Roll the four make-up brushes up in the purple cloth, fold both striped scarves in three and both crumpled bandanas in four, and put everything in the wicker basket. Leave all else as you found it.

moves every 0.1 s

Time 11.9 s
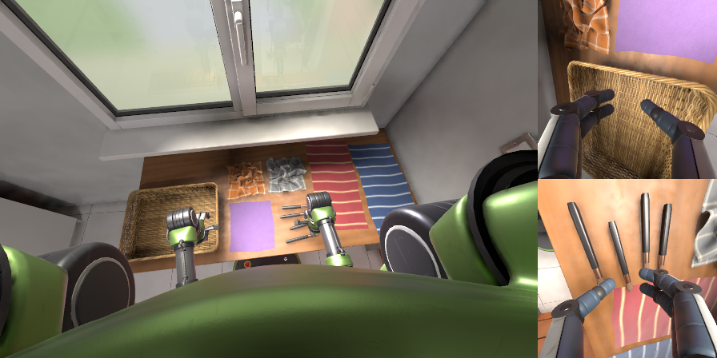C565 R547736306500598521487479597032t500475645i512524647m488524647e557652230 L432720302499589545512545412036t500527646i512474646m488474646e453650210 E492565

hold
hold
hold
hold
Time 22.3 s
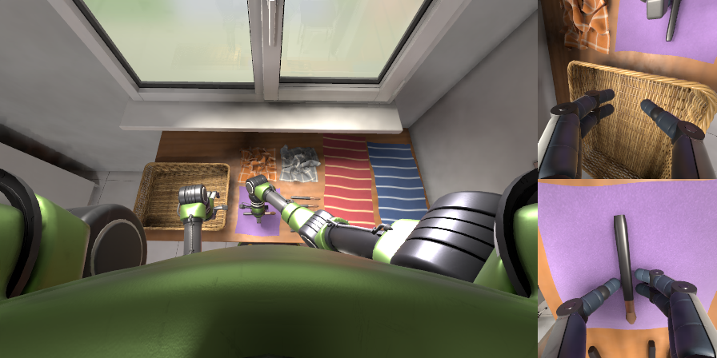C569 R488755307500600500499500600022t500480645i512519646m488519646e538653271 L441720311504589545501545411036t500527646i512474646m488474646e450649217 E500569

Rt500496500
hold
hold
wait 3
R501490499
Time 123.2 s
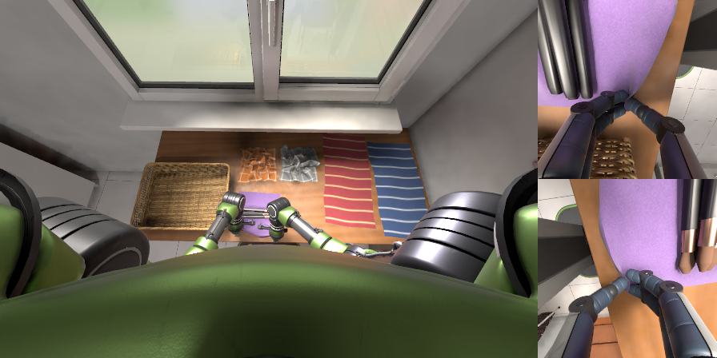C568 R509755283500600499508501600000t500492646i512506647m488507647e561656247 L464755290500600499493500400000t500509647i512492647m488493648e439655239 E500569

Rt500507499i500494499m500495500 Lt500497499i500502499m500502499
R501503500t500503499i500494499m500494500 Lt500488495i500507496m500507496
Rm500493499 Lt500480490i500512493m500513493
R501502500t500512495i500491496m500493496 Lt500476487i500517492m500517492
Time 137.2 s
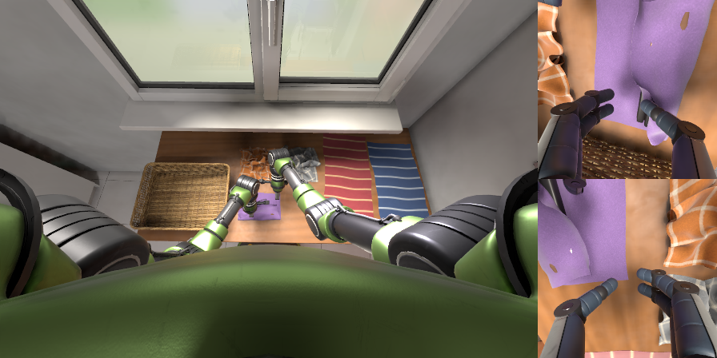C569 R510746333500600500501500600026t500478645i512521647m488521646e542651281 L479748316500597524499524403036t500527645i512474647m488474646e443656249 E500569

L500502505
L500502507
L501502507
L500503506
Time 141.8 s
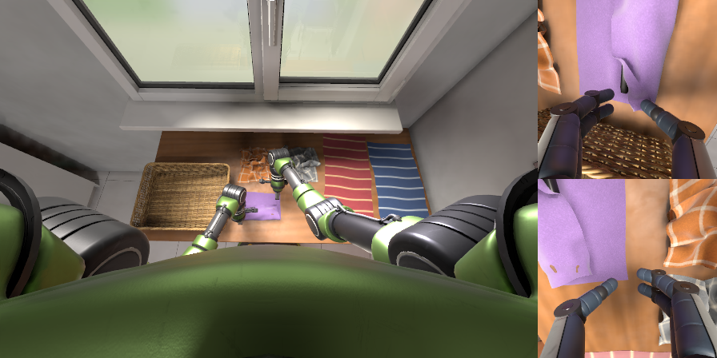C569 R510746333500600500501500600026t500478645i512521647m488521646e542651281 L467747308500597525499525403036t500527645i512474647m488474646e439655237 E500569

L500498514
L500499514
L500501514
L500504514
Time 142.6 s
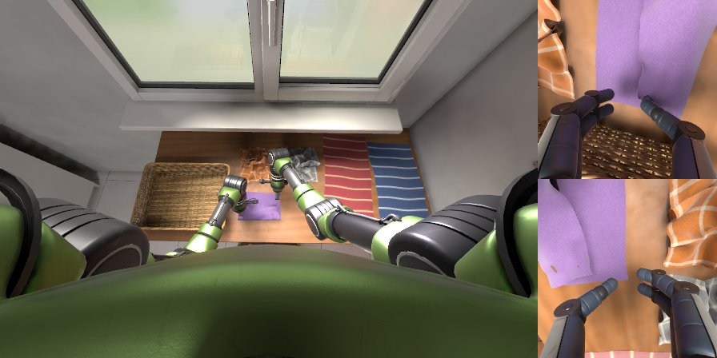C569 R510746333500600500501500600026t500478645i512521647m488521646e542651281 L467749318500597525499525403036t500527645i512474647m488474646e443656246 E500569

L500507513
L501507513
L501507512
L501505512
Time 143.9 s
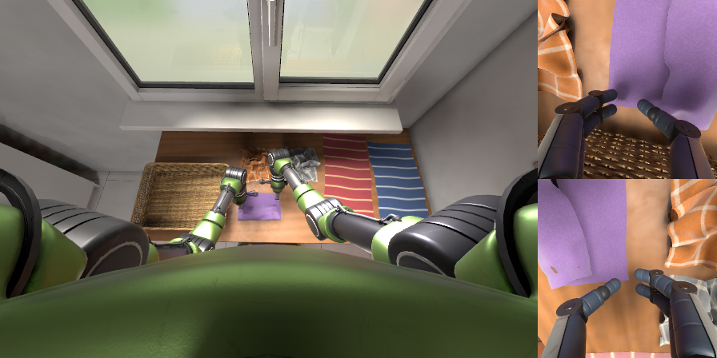C569 R510747333500600500501500600019t500482644i512518646m488518645e542651281 L467750327500598519498519402026t500522645i512479647m488479646e446656256 E500569

R500505494500503500500t500498502i500500501m500500501 L495493514488502501500t500495499i500504499m500504499
R500505493500503500500t500503499i500497499m500497499 L494496517487503500500t500498500i500503500m500502500
R500506493501503500500t500496502i500502501m500502502 L494499516487503500500t500494498i500505499m500504499
R500507493501503500500m500501501 L496501513489503500500t500501500i500499500m500499500
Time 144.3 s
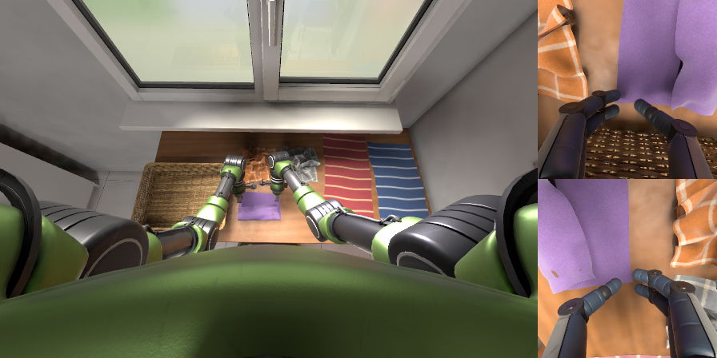C569 R510749331500600500505500600017t500483645i512516646m488517646e543652279 L465750331500600505495505400017t500517644i512483646m488483646e448655269 E500569

R500508495 L498503508t500501501i500499501m500500501
R500508496 L500505504i500498501m500499501
R500505498500500500500
L500502500
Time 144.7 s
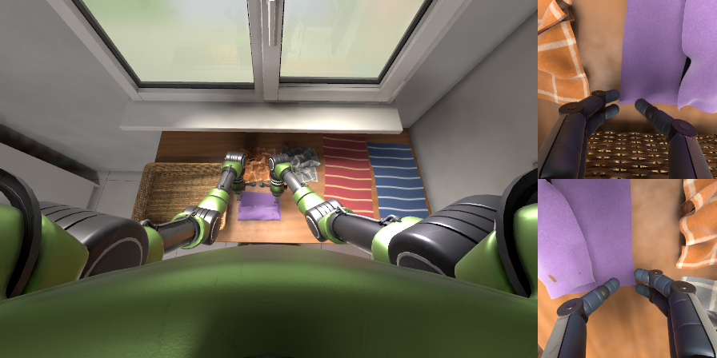C569 R510751330500600501506499600020t500481645i512517646m488518646e542652279 L464751333500600501494501400020t500519646i512481647m488482647e450653276 E500569

hold
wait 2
R500501499 L500500499
R500502499 L500502499
R500504499 L500504498
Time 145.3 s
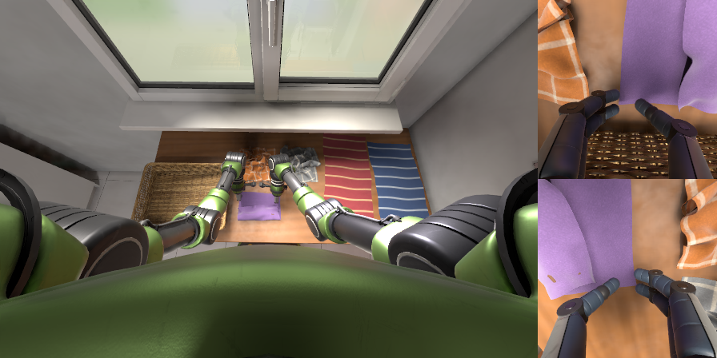C569 R510752330500600500506500600020t500481645i512517646m488518646e542651280 L464751333500600501494501400020t500519646i512481647m488482647e450653277 E500569

R500505499 L500505498
R500506498 L500506498
R500506498 L501506498
R500505498 L501505499
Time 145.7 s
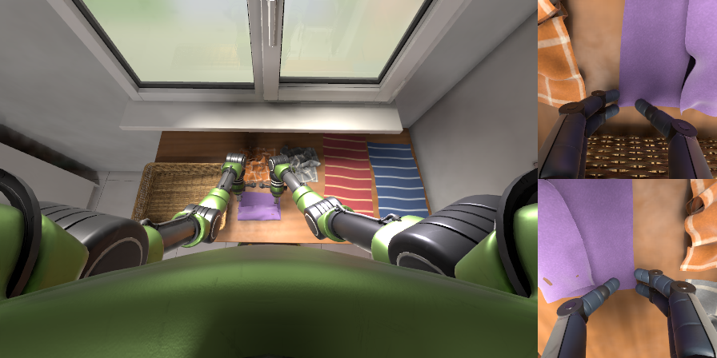C569 R510754330500600500506500600020t500481645i512517646m488518646e542651281 L464754333500600501494501400020t500519646i512481647m488482647e450653278 E500569

R500504498 L501504499
hold
hold
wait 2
R501501499 L500501499
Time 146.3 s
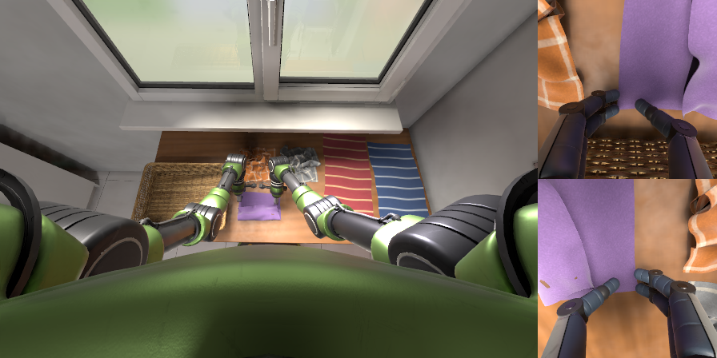C569 R510755329500600500506500600020t500481645i512517646m488518646e541651282 L464755333500600501494501400020t500519646i512481647m488482647e450653278 E500569

R501502499
R501502500 L500502499
R500502500 L500502499
R500503500 L500503499
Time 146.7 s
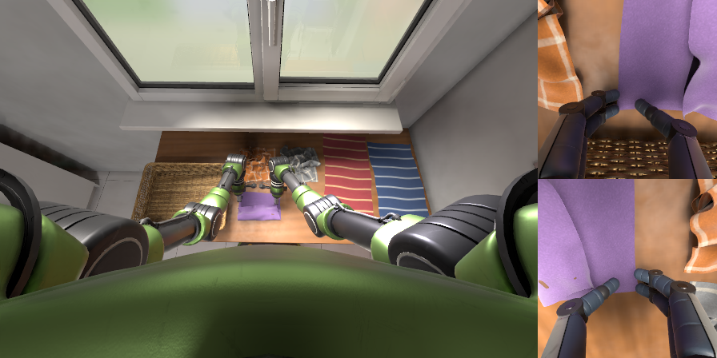C569 R510755330500600500506500600020t500481645i512517646m488518646e541650283 L464755333500600500494500400020t500519646i512481647m488482647e450652279 E500569

hold
Lt500501500
R500502500
Rt500500501 Li500501500
hold
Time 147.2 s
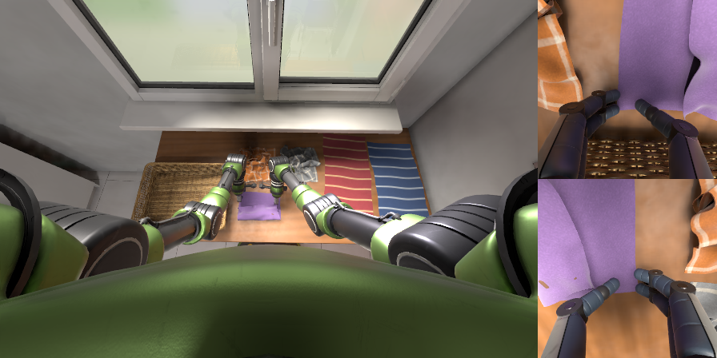C569 R510756330500600500506500600020t500481645i512517646m488518646e541650284 L464755333500600500494500400020t500519645i512482647m488482647e450652280 E500569

hold
Rt500504500i500496500m500496500 Lt500496501i500506500m500505500
Rt500505500
R500501500i500496500m500495500 L500502499t500496501i500506500m500506500
Rt500504500i500496500m500495500 Lt500495500i500506500m500506500
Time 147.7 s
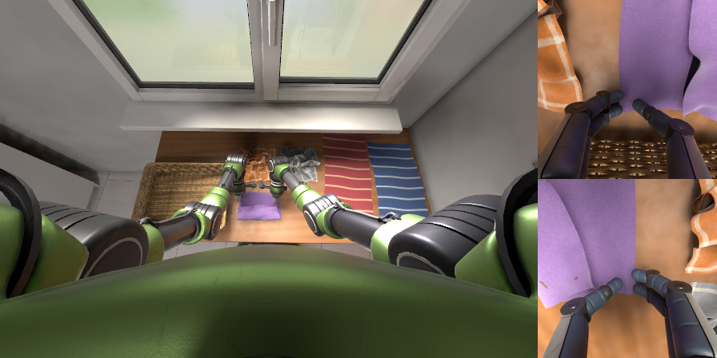C568 R510756330500600500506500600011t500486645i512514646m488514646e541650284 L464755333500600500494500400011t500515646i512488647m488487647e450652280 E500569

Rt500504500i500496500m500495500 Lt500495500i500506500m500506500
Ri500496500m500495500 Lt500495500i500506500m500506500
R500502500t500504501i500495500m500495500 L500501499t500495500i500506499m500506499
Ri500495500m500495500 Lt500496500i500506499m500506499
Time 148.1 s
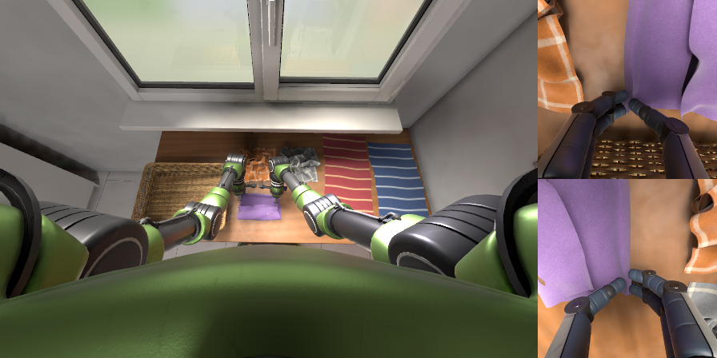C569 R510756330500600500506500600002t500490645i512509647m488508647e541650283 L464755333500600500494500400000t500509645i512494647m488493647e450652280 E500569

Rt500504501i500495500m500495500 L500502499t500495500i500506499m500506499
R501502499t500498500i500495500m500495500 Lt500501500i500505500m500506500
R501502500i500494500m500494500 Lt500496498i500504498m500504498
R501502499i500493499m500494499 Lt500487494i500510495m500511495
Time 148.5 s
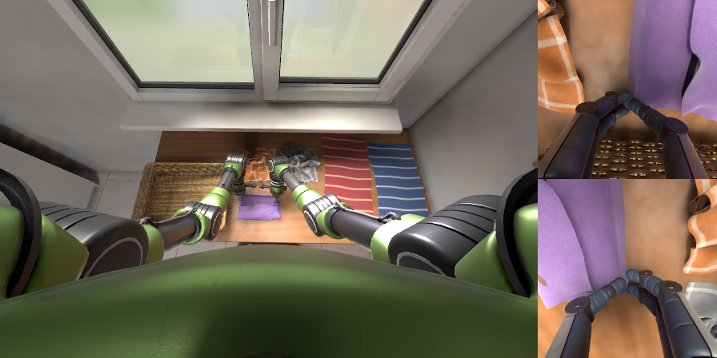C569 R510755330500600501506499600000t500489645i512507647m488505647e541650284 L464755333500600501494501400000t500510646i512497647m488496648e450652280 E500569

R501501498t500501500i500498499m500498499 Lt500479490i500515492m500515492
Rt500510496i500493496m500494496 L499501498t500478489i500517491m500517491
R501502497t500517492i500487493m500488493
Rt500521489i500483491m500483491 Lt500480489
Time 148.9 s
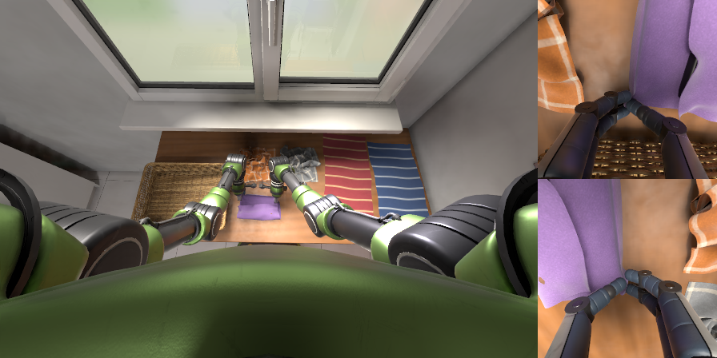C569 R510755330500600501506499600000t500491644i512505646m488504647e541650283 L464755333500600501494501400000t500507645i512497646m488497646e450652279 E500569

L500502498
hold
hold
R501502499
hold
hold
L499502499
hold
hold
Lm500515492
hold
L499502498
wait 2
R501499498 L499499498499500501500
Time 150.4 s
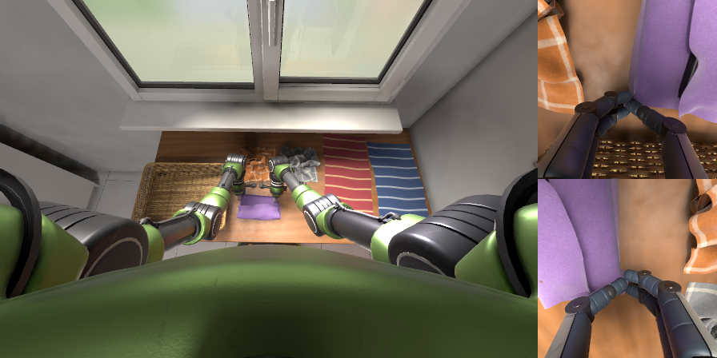C569 R510756330500600501506499600000t500491644i512504646m488504646e541650283 L465755333500600501494501400000t500507645i512497646m488497646e450652280 E500569

R501495497 L499496497
R500490495 L499490495
R500485494 L499485493
R501482490502500500500 L500481490503500501500
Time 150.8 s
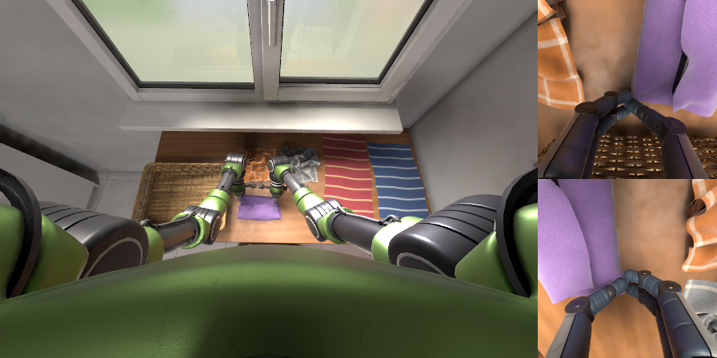C569 R509752328500600501506499600000t500491644i512504646m488504647e542651279 L465752331500600500494500400000t500507645i512497646m488497646e450653276 E500569

R501480488506500499500 L500480487507500501500
R501481485509500499500 L500481484509500500500
R501482483510500500500 L499482482510500500500
R501484482511500500500 L499484481511500500500
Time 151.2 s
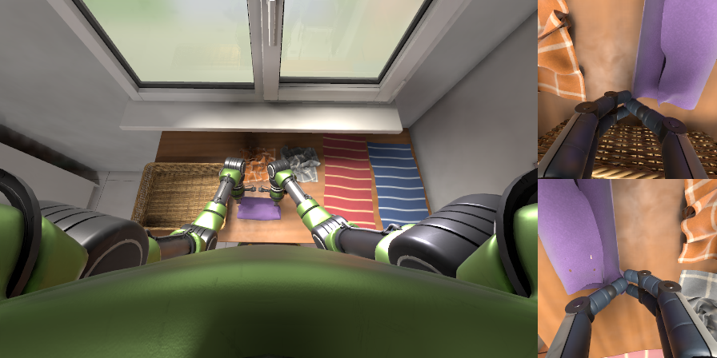C569 R510746324500599510506490599000t500491644i512504646m488504647e547655268 L465746327500599510494510401000t500507645i512497646m488497646e447656263 E500569

R501487481512500500500 L499486480512500500500
R501489479512500500500 L500488479513500500500
R501491478513500500500 L500490477513500500500
R501493477513500500500 L499493476513500500500
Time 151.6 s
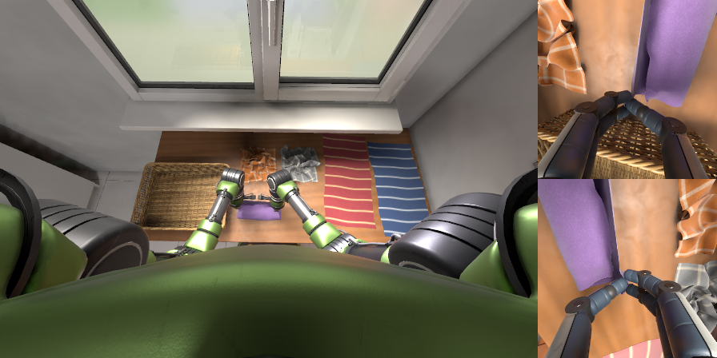C569 R509742318500597524506476597000t500491644i512504646m488504647e554656255 L465742321500597524494524403000t500507645i512497646m488497646e443656247 E500569

R500496476513500500500 L499496475513500500500
R500500476514500500500 L499500475514500500500
R501503476514500500500 L499503475514500500500
R501505476515500500500 L499505475515500500500
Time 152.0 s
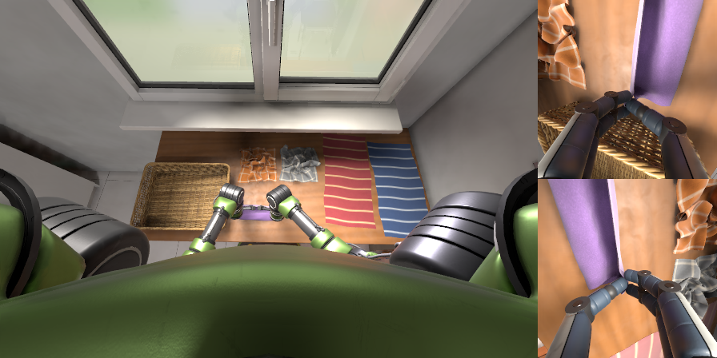C568 R509742311501592540506460592000t500491644i512504646m488504647e562656245 L464742313500592539494539408000t500507645i512497646m488498646e437654234 E500569

R501506476515500500500 L499506476515500500500
R501508478515499501500 L499507477515500500500
R501509480514499501500 L499509479515500500500
R501509484512500501500 L499509483512500500500i500516492
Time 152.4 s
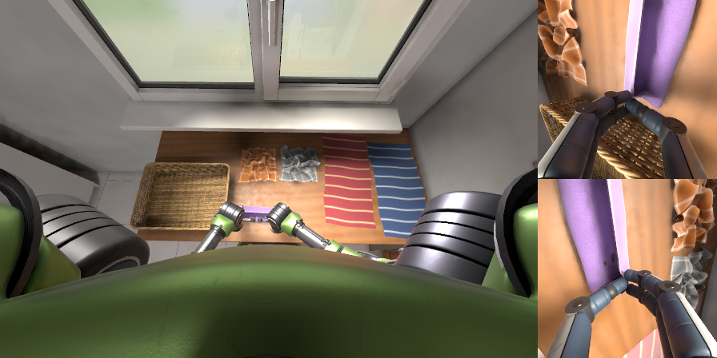C568 R509745304501584555506445584000t500491644i512504646m488504647e571654240 L464744306499584555494554416000t500507645i512497646m488498646e429650224 E500569

R501507488509500500500 L499507488509500500500
R501505493 L499505493506500500500
hold
R501502499501500500500
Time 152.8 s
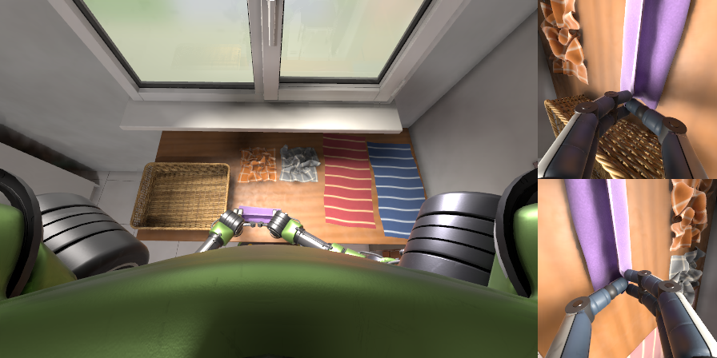C568 R509746302501580560506440580000t500491644i512504646m488504647e575653240 L464746304500580560494560420000t500507645i512497646m488498646e424649222 E500569

R501501499
hold
hold
hold
hold
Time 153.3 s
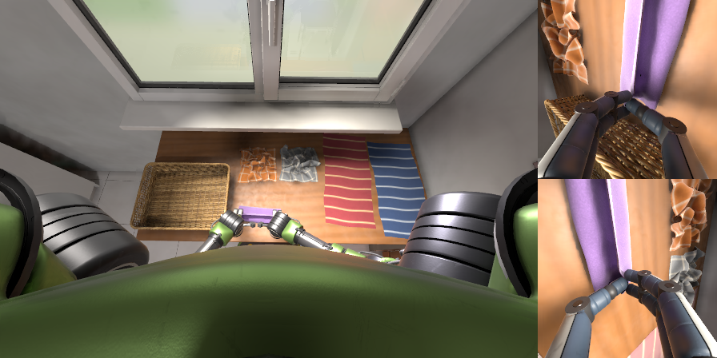C568 R509746302501580560506440580000t500491644i512504646m488504647e575653240 L464746304500580560494560420000t500507645i512497646m488498646e424649222 E500569

hold
hold
hold
hold
